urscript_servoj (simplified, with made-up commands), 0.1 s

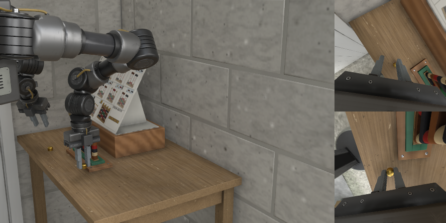R joints 83 20 -121 119 -63 -22 -66, 367 -162 47, 0 0 -100, 95 -30 0, 20. L joints 94 8 -130 118 -72 -36 43, 480 172 108, 44 16 -88, 35 -94 1, 34. Torso joints 775. Camera -582 -1118 589, 81 53 -26, 54 -84 -1
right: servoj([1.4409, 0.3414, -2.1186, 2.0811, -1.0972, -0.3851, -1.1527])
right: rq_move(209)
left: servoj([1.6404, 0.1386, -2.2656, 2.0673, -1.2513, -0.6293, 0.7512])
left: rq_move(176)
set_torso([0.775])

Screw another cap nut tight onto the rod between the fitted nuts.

right: servoj([1.5249, 0.2944, -2.0841, 2.0802, -1.1216, -0.2856, -1.4036])
right: rq_move(234)
left: servoj([1.6403, 0.1394, -2.2654, 2.0669, -1.2505, -0.6295, 0.7498])
